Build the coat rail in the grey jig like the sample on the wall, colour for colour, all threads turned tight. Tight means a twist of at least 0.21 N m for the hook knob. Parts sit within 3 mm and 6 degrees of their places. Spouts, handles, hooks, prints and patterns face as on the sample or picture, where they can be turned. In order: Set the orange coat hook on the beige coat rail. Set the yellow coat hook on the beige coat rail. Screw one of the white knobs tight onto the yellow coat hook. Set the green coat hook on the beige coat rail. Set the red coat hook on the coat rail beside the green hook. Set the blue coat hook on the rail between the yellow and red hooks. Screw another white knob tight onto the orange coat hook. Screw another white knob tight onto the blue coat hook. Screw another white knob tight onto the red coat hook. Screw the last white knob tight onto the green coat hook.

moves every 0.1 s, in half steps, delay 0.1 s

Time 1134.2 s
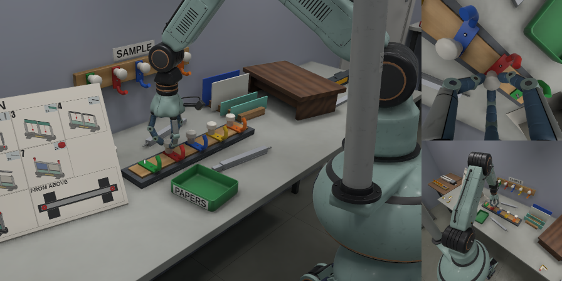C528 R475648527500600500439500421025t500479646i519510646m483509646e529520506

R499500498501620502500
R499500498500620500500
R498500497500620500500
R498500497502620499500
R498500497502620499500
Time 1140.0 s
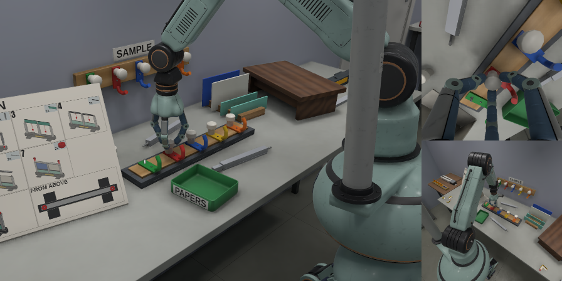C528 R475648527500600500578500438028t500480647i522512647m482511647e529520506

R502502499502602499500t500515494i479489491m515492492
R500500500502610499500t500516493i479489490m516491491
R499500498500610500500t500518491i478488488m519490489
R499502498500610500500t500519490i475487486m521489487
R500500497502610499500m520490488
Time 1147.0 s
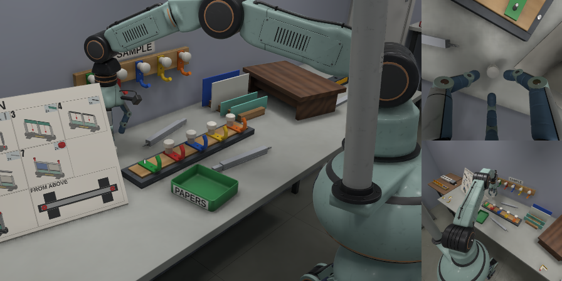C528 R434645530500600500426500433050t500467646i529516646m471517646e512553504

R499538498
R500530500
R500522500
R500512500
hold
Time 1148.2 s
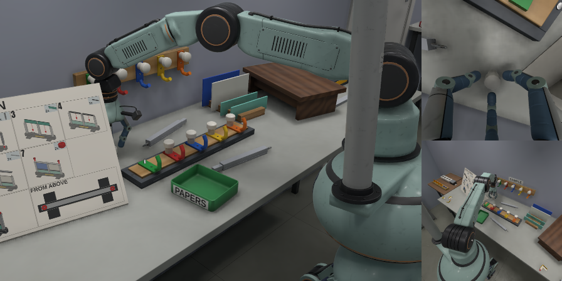C528 R433655529500600500425500433045t500470646i526515646m473515646e510560504

Rt500504500m504498500
Rt500504500i497498500m504498500
Rt500504500i497498500m504498500
Rt500504500i497498500m504498500
Rt500504500i496498500m504498500
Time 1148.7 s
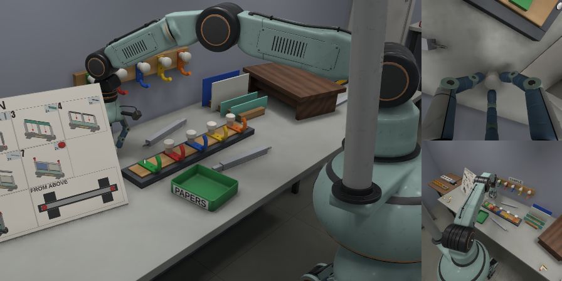C528 R433655529500600500425500433033t500476646i522512646m479513646e510560504

Rt500504500m504498500
Rt500499500i501500500m501499500
Rt500505498i493496497m507496497
Rt500512494i485491492m514491492
Rt500512495i485492493m513492493
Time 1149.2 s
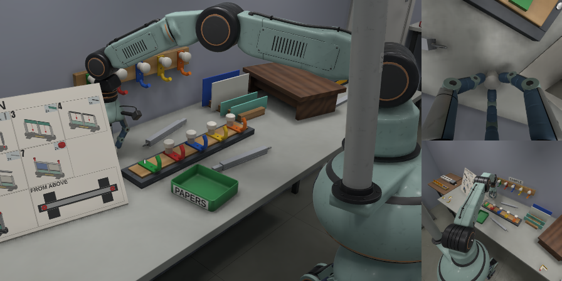C528 R433655529500600500425500433027t500479646i519511646m482511646e510560504

R500492500i487492494
R500480500
R503458498500498500500
R510434493500494500500
R522428482500474500500
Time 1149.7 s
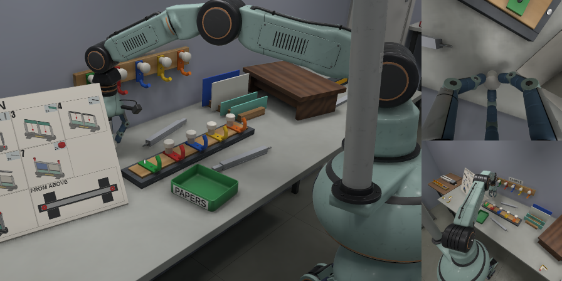C528 R434649529500600500426500432025t500480646i519511646m483510646e511556504

R536440472498438501500
R541464468497412500500
R536482472499402498500i486492493m514492493
R530492476499398498500t500513495i484491492m516491492
R527494479499396498500t500514493i482490490m517490490
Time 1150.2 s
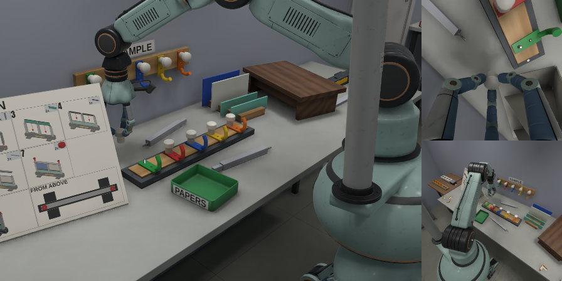C528 R443637522499600500486500401025t500480646i519511646m483510646e517535501

R528494480499396498500t500515493i481489490m518489490
R529496479500396500500
R533496477498400501500
R535494473497408500500
R540496470499428498500
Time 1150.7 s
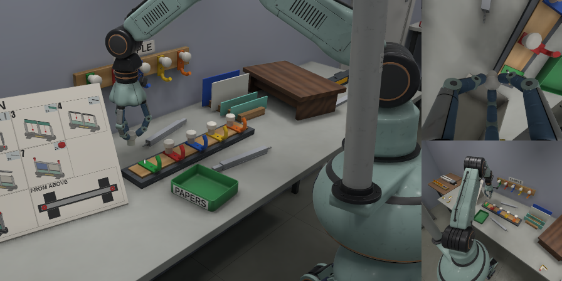C528 R451636516500600499572500431025t500480646i518511646m483510646e521526498

R545502466500452500500
R536510472500476500500
R523520484t500512495i484491492m515491492
R510522493t500510496i487492494m513492494
hold
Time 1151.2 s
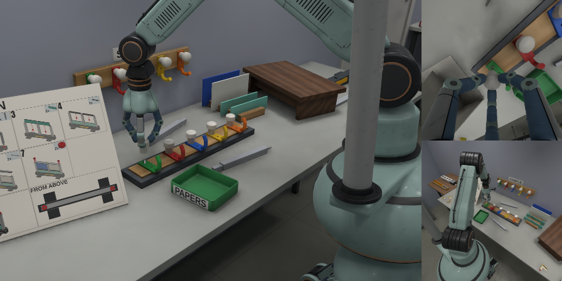C528 R460639509500600500590500456025t500480646i518511646m483510646e525519496

R500502500500500500500
hold
hold
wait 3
R500506503500494500500
R499514506500490500500
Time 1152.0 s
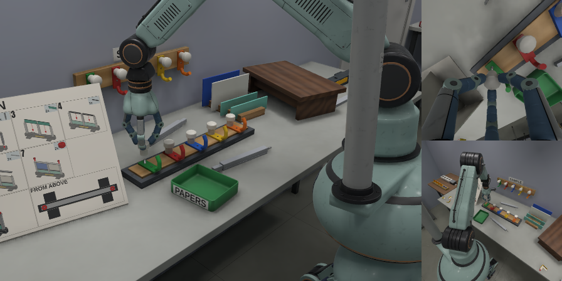C528 R460639509500600500590500456025t500480646i519511646m483510646e524520496

R501518504500492500500
R501516504501496502500
R501518502
R500518500
R500518500
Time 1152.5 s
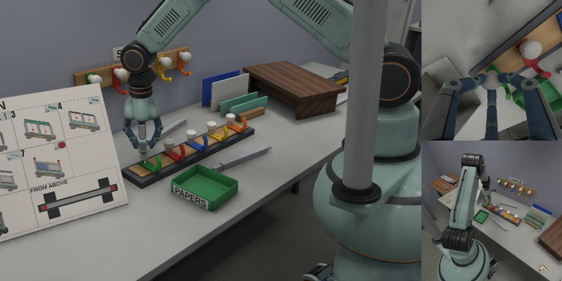C528 R460643510500600500592500461025t500480646i519511646m483510646e523522496

R500514500
hold
Rt500511495i485491492m515491492
Rt500513494i483490491m517490491
Rt500514493i481489489m518489489
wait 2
R500504500500526500500i481489490
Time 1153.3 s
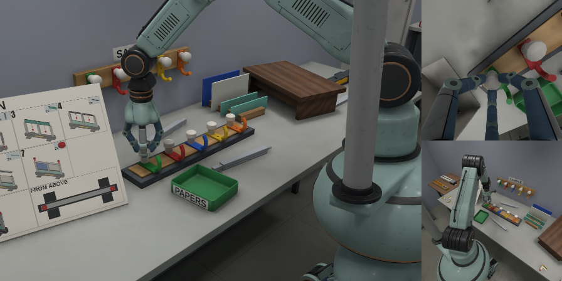C528 R460646510500600500592500461025t500480646i519511646m483511646e522524497

R500504500500558500500
R499504498500584500500
R499504498500604500500
R499504498500614500500
R499504498500614500500
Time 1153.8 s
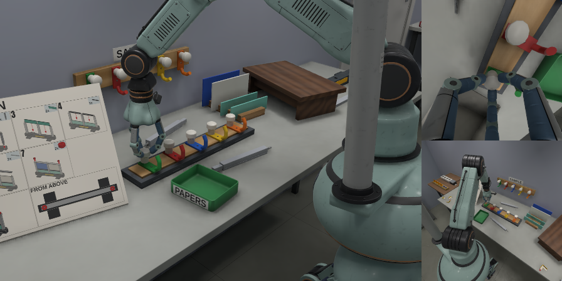C528 R460646510500600500556500417025t500480646i519510646m484511645e522524497

R499504498502616499500
R499504498502616499500
R499504498500616500500
R499504498500614500500
R499504498500612500500
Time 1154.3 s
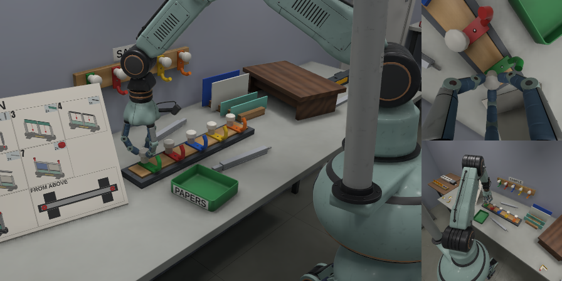C528 R460646511500600500455500411025t500479646i519509646m484510645e522524497

R498504497500616500500i480492490m516489490
R498504497500614500500
R498504497500614500500
R496504498501614502500
R497504500503614500500t500516493i483491491m519491490
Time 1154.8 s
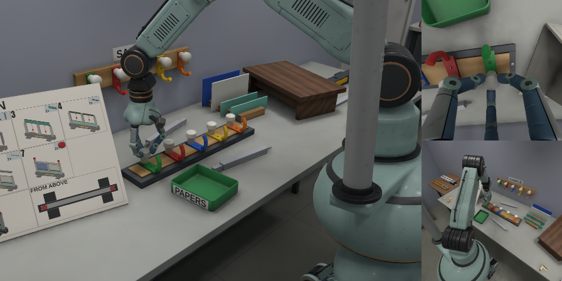C528 R460646510500600500400500495025t500479646i517510645m482509645e522524497

R497504500500614500500
R496504498500608500500
R496504498500568500500
hold
hold
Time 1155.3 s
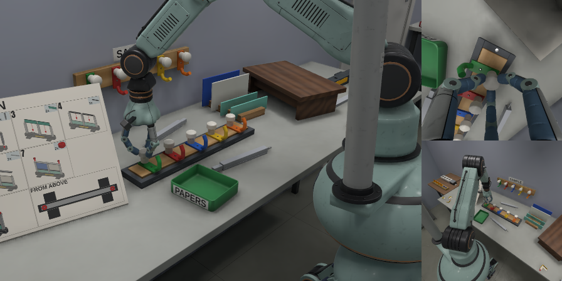C528 R460646511500600500435500576025t500479646i517510645m482509646e522524497

R496504498501502502500
Ri484490491m520491490
R496504498500500500500
hold
hold
